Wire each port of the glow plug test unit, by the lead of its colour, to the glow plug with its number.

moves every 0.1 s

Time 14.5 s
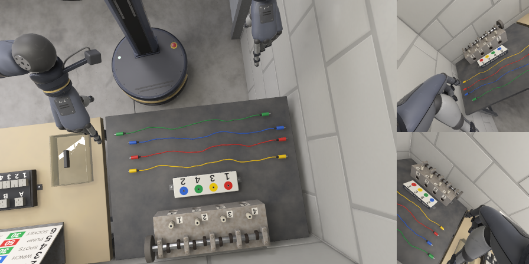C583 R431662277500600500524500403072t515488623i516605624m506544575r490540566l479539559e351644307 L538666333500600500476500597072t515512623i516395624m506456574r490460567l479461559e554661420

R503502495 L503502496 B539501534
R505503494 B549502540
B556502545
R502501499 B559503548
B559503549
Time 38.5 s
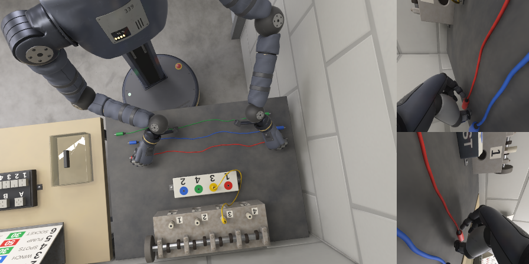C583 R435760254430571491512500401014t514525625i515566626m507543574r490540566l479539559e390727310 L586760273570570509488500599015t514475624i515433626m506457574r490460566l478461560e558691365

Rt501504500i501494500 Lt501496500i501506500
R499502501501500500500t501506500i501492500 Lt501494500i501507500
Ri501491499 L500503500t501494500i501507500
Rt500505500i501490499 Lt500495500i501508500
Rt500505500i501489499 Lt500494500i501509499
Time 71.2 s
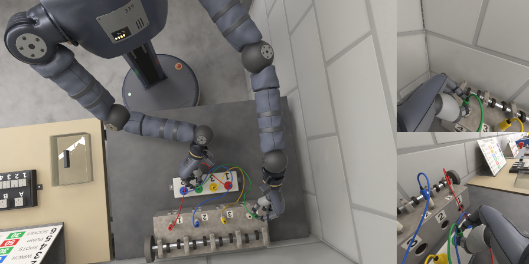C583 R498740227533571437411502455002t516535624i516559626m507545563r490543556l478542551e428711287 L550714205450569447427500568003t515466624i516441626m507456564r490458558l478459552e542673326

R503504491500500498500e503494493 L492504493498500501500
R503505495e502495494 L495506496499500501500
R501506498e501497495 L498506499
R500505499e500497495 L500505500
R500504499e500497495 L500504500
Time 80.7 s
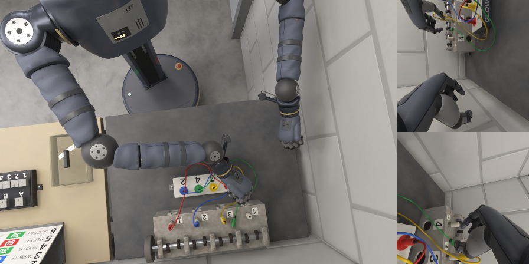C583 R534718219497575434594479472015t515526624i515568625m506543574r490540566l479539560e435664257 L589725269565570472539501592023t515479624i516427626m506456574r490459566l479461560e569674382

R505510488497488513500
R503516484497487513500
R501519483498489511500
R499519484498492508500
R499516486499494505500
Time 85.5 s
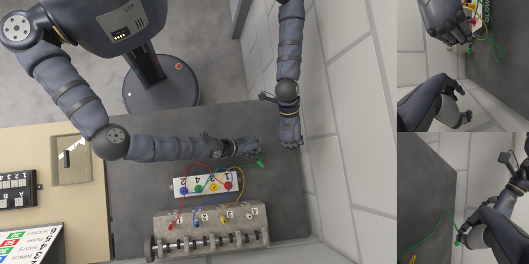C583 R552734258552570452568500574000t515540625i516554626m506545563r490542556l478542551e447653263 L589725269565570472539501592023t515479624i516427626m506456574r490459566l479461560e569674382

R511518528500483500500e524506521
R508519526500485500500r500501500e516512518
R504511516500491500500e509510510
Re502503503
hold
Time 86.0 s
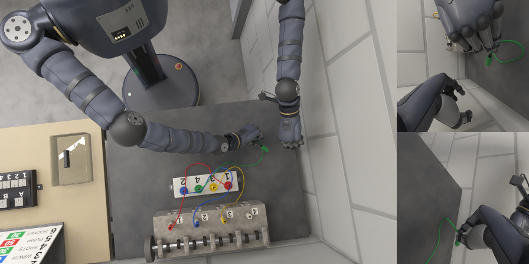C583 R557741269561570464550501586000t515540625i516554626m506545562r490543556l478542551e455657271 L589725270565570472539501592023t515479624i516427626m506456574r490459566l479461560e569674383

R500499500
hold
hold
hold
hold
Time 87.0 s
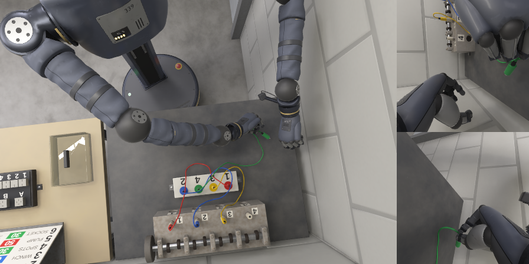C583 R559746284564571471541500591000t515540625i516554626m506545562r490543556l478542551e456663274 L589725270565570472539501592023t515479624i516427626m506456574r490459566l479461560e569674383

R504512529500494500500e503516510
R502514524500496500500e504516510
R501516520500497500500e502518510
R500517515e500520509
R499517511
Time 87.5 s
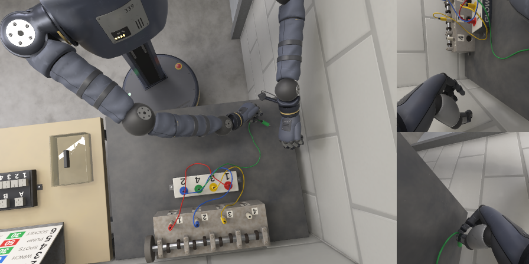C583 R560755295566571475536500593000t515540625i516554626m506545562r490543556l478542551e457673279 L589725270565570472539501592023t515479624i516427626m506456574r490459566l479461560e569674383

R499516505
R500513502
R500507500
hold
R499500500
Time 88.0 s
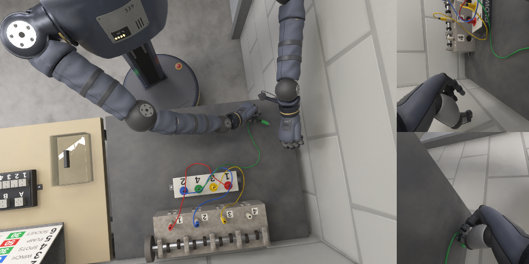C583 R560760296566571475536500593000t515540625i516554626m506545562r490543556l478542551e457678283 L589725270565570472539501592023t515479624i516427626m506456574r490459566l479461560e569674383

R499500500
Rt501515495i503483494
Rt501511497i502488496
Rt500509497i501489497m500500501
Rm500500502r500499501l500500501
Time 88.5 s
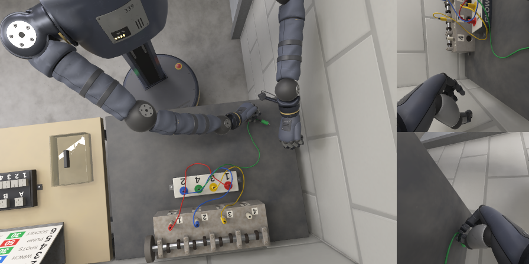C583 R560760296566571475536500593000t515540625i516554626m506545563r490543556l478542551e457678283 L589725270565570472539501592023t515479624i516427626m506456574r490459566l479461560e569674383

hold
Rr500499501l501499501
Rr500500501
Rm500499501
hold
Rt500504498i501494498m500499502r500499502l500500501
Rt500493500i500506500m500499505r500500503l501499504
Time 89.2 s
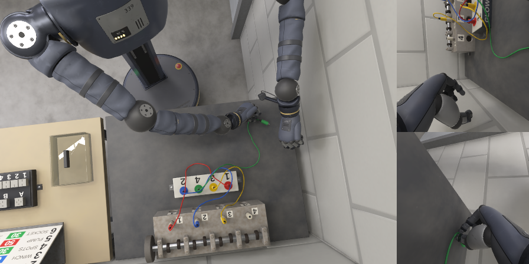C583 R560760296566571475536500593000t515540625i516554626m506544565r490542558l479541552e457678283 L589725270565570472539501592023t515479624i516427626m506456574r490459566l479461560e569674383

Rt500483500i499517500m500499507r500498506l501498504
Rt500481500i499518499m500500503r500499504l500499505
Ri499518498m500500502r500500502
Rt500494500i499508499m500500502r500500502l500500503
Rt500499500i500502500m500500502r500500502
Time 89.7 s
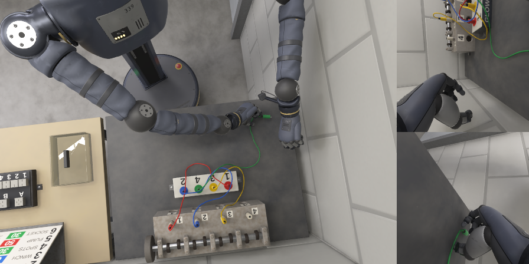C583 R560760296566571475536500593023t515521625i515575625m506543572r490541564l478539559e457678283 L589725269565570472539501592023t515479624i516427626m506456574r490459566l479461560e569674383

Ri500498501m500500503
Rr500500501
R500499500
R500497500e497502497
R500495500
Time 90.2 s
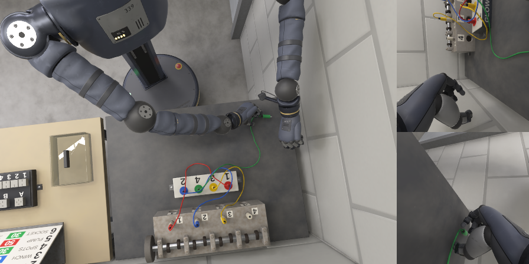C583 R560759296566571475536500593022t515521625i515573626m506543574r490541565l479539560e457678282 L589725270565570472539501592023t515479624i516427626m506456574r490459566l479461560e569674383

R494487501
R487477503e487481473
R481473500e483478469
R478471496e479475469
R474473486
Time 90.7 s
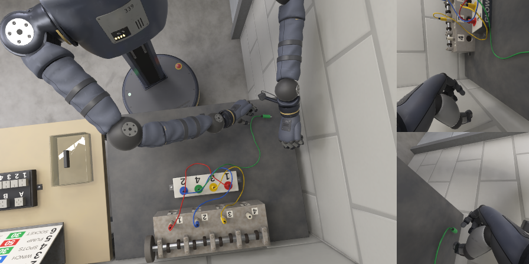C583 R551746295566570474536500593022t515521625i515573626m506543574r490541565l479539560e450668269 L589725269565570472539501592023t515479624i516427626m506456574r490459566l479461560e569674383

R470477475 L499500501
R467480469 L493508509
R466481467 L483518519501501500500
R466481467 L478522524
R467481467e462489480 L478522526
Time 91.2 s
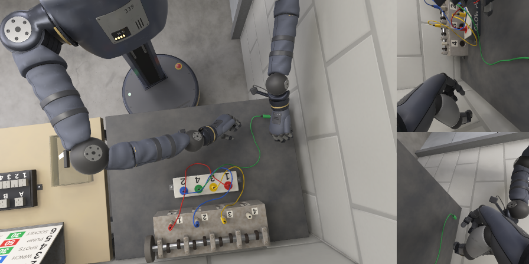C583 R533734277566570474536500593022t515521625i515573626m506543574r490541565l479539560e431657253 L582733278565570472540500592023t515479624i516427626m506456574r490459566l479461560e568677388

R467481467e461490483 L478523525
R467482466e462487486 L479524525500501500500
R467481466e461488488 L480524523
R467482467e462488491 L482523521e496508514
R467481467e464487493 L486522517501500500500e495506510
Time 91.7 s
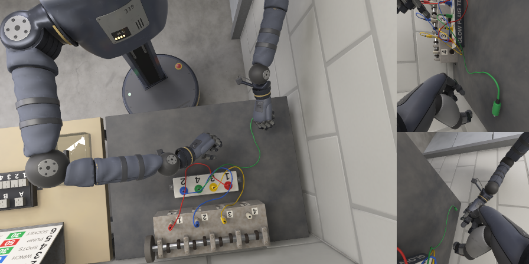C583 R516725261566571475536500593022t515521625i515573626m506543574r490541565l479539560e409650246 L571745289565571471541500591023t515479624i516427626m506456574r490459566l479461560e565682399

R467481466e465487496 L489522513
R467482466e466491497 L493524507
R468482468e469492499 L498522502
R479488478e481494500 L500514500
R493496492e495498500
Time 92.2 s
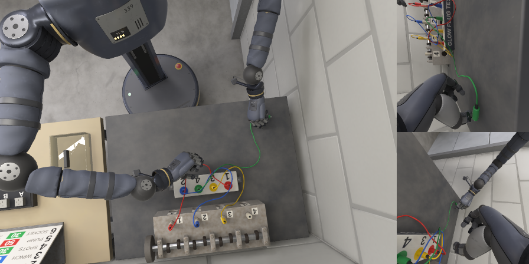C583 R499716243566571475536500593022t515521625i515573626m506543574r490541565l479539560e392645244 L568756293565571471541499591023t515479624i516427626m506456574r490459566l479461560e561687400

Re500500500 L500501501
R501500501500500500500
hold
hold
hold
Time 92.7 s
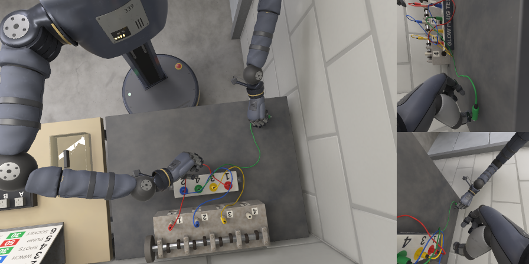C583 R500716244566571475536500593022t515521625i515573626m506543574r490541565l479539560e392645244 L568756293565571471541499591023t515479624i516427626m506456574r490459566l479461560e561688400

L500500499
L501500499
hold
hold
hold
L501497503500494500500
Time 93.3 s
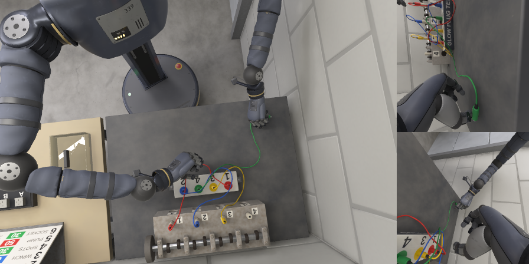C583 R500716244566571475536500593022t515521625i515573626m506543574r490541565l479539560e392645244 L568756293565571471541499591023t515479624i516427626m506456574r490459566l479461560e561688400

L503496506500488500500
L503497506500485500500
L503499506499485500500
L503502506499485500500
L502504506500486500500
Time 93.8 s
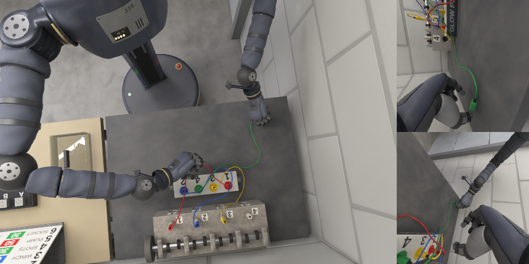C583 R500716244566571475536500593022t515521625i515573626m506543574r490541565l479539560e392645244 L570755297570571489516500599023t515479624i516427626m506456574r490459566l479461560e558693400

L502502503500491500500
L500501501
hold
hold
L500505501501500499500t500497500i499506499
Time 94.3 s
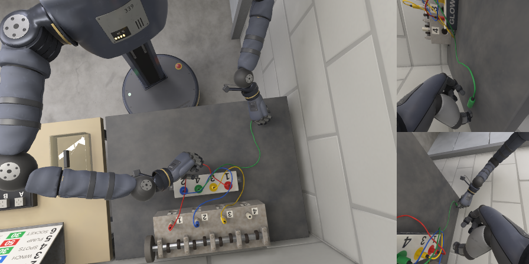C583 R500716244566571475536500593022t515521625i515573626m506543574r490541565l479539560e392645244 L571756298570571494508500600022t515479624i516427626m506456574r490459566l479461560e557695399

L501510501i499507499
L501511500t501497501
L500508500t500497500i500505500
L500505500t500497500i500504500
Lt501495500i501504500
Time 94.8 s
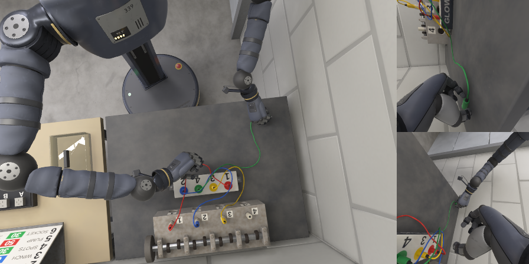C583 R499715244566571475536500593022t515521625i515573626m506543574r490541565l479539560e392645244 L571760298571570495508500600014t514474624i515435625m506456574r490459566l479461560e555697398

Li501505500
Lt501496500i501506500
Lt501495500i501506500
Lt500495500i501507500
Lt500496500i501508499
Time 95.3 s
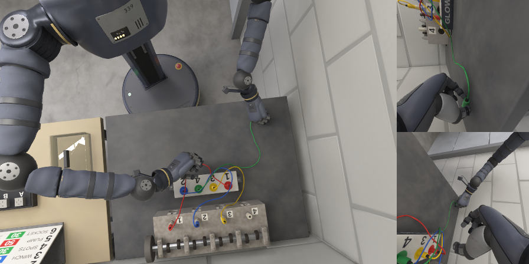C583 R499716244566571475536500593022t515521625i515573626m506543574r490541565l479539560e392645244 L571760297571570494508500600007t515468624i515438627m506456574r490459566l479461560e555697398

Lt500495500i501510499
Lt500495500i501510499
L501501502501499501500t500498499i501507498
L500492496500498504500t501493498i502512496m500500498r500500499l500500499
L499481487498497507500t502487495i503516493m500500497r500500497l501500497
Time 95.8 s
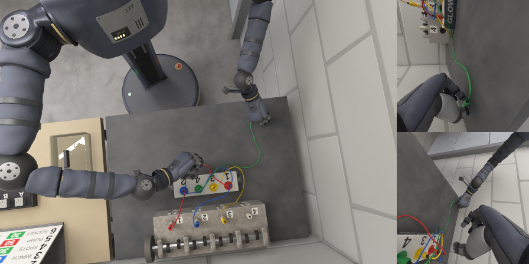C583 R500716244566571475536500593022t515521625i515573626m506543574r490541565l479539560e392645244 L571757296568573495506501600004t515470625i516445626m506456573r490459565l479461559e556697398

L497475477496495510500i502508496m500500497
L494477471495493514500t502490497i501505497m500500497r500500497
L494479468494493516500m500500497r500500497l501500497
L495479468494493516500t501493498m500500497e502499476
L496478469494492516500m500500497r500500497e502498476
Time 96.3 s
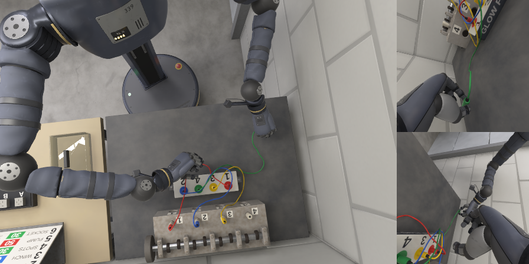C583 R500716244566571475536500593022t515521625i515573626m506543574r490541565l479539560e392645244 L568747282549587495493510599003t515467624i516442626m506456569r490460561l479461555e557696387

L496477470494492516500m500500497r500499498l500499498
L496478471494493515500
L495478470493493515500
L495478470493493515500m500500499r500499499l500499499
L496478471494493516500
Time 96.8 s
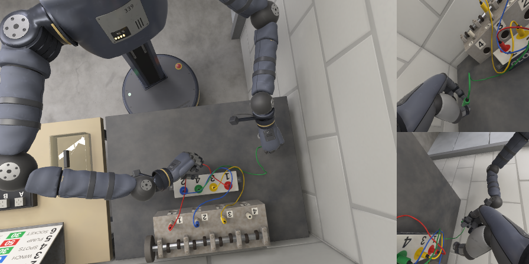C583 R500716244566571475536500593022t515521625i515573626m506543574r490541565l479539560e392645244 L564734263520597487473518595004t515467624i516442626m506456566r490459559l479459553e556696373

L496478471494493516500
L496479471494493515500
L496479471494492515500
L495478470494492515500
L495479470494493515500
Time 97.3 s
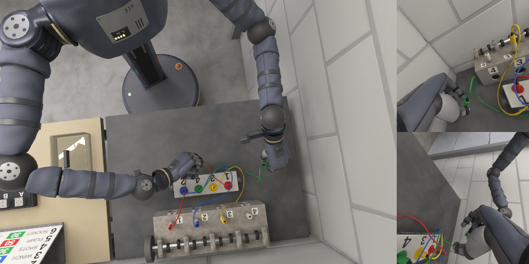C583 R500716244566571475536500593022t515521625i515573626m506543574r490541565l479539560e392645244 L561723248495598478456517588004t515467624i516442626m506456566r490458558l479459553e553695359

L496479471494493515500
L496479471493493516500
L495480471493493516500
L495482471494492515500
L495484470494492515500
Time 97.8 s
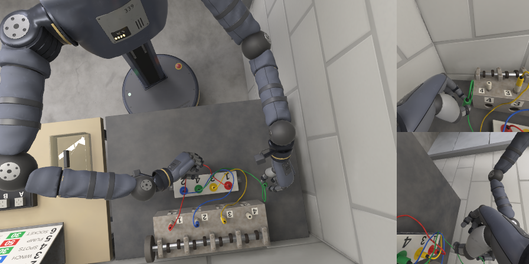C583 R500716244566571475536500593022t515521625i515573626m506543574r490541565l479539560e392645244 L558712230470589465440512579004t515467624i516442626m506456566r490458558l479459553e547692345

L494488467494493515500
L493493465494493515500
L493502467494493513500t500492498m500500499
L493510470495494511500t501490497i502510497r500499499
L493514477497496507500t501489497i502511496m500499498r500499498l500499499
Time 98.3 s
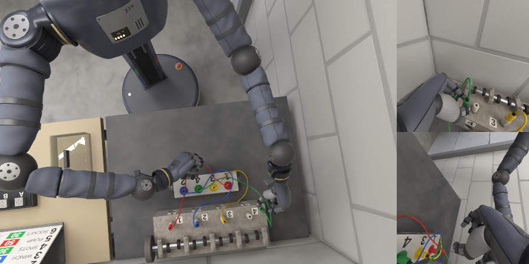C583 R500716244566571475536500593022t515521625i515573626m506543574r490541565l479539560e392645244 L554710212453574451429502570003t515467624i516442626m506456565r490458558l479459553e538687330

L493513484498497504500t501487496i502513495
L496509492t501489497i501511496m500500498l500499499
Lt501493498i501507498
Lm500501500
Lm500500501r500500501l501501501
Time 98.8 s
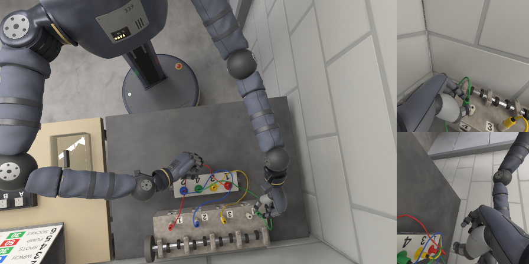C583 R500716244566571475536500593022t515521625i515573626m506543574r490541565l479539560e392645244 L552714207452571449427500568004t516467624i516442626m507456564r490457557l478458552e534685326

hold
hold
L496501496500500501500t500492498i501509497
L492501492
L491501490500500501500r500500499
L492503490500500501500t501491498l500500499
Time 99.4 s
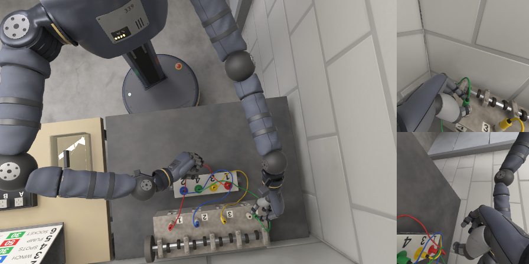C583 R500716244566571475536500593022t515521625i515573626m506543574r490541565l479539560e392645244 L549714204451571449427499569004t515467624i516442626m507455564r490457558l479459552e532683323

L493504493
L496506496500500501500
L498506498
L500504500
L500504500
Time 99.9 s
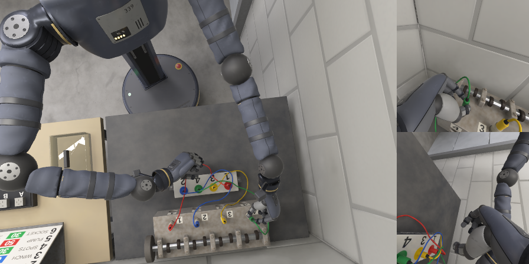C583 R500716244566571475536500593022t515521625i515573626m506543574r490541565l479539560e392645244 L547717202450570449427498569004t515467624i516442626m507455564r490458557l478459551e529681320

L500505500
L500506501
L500508502
L500508501t500490497i502511497m500500499l500499500
Lt499488496i502512496r499499499
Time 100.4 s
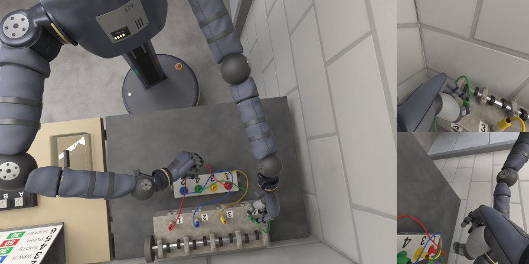C583 R500715244566571475536500593022t515521625i515573626m506543574r490541565l479539560e392645244 L547719202450570448427499569003t517467624i516442626m507455564r490458557l478459551e528681320

Lt499486495i502514495
Lt499485495i502516495
Lt500480492i504520492
Lt501470487i506530486
L498506501t501469485i505532483
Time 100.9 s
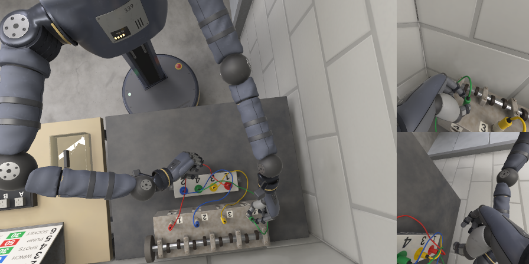C583 R500716244566571475536500593022t515521625i515573626m506543574r490541565l479539560e392645244 L547719202450570448427499569002t517465624i520442626m507455563r490457556l478458551e528681320

L498506501t501469486i502533483
L499509501
L500512502t503470486i506533483
L499515502
L499518502
